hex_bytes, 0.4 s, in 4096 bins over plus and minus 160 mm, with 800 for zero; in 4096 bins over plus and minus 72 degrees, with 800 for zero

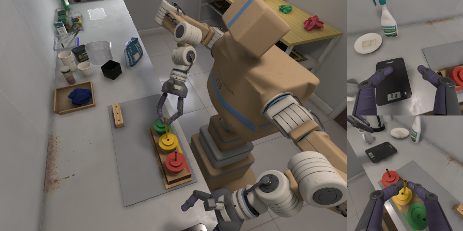R -27 537 420, -27 68 -68, -93 0 36, 2, tips 0 -10 146, 0 9 147. L 38 547 96, -70 70 -9, -13 0 99, 55, tips 0 36 146, 0 -35 146. Base. Camera 1614, 0 77 64, 100 0 0

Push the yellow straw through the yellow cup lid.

7EA7BD81C80C8077F8FEF80080080080080080080080080080080080090A800800800800800800800800800
